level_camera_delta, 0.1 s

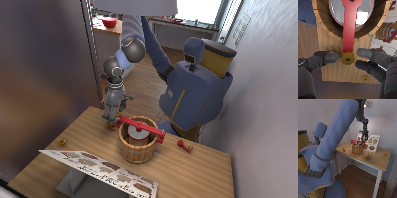R -110 517 470, -1 100 1, -34 1 -94, 38, tips 0 -31 158, 15 29 160, -15 29 161. Base. Camera 738, 5 65 76, 100 -8 0

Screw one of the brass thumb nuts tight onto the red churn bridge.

R498501500500457500501t500499500i500499500m500499499 B500500500
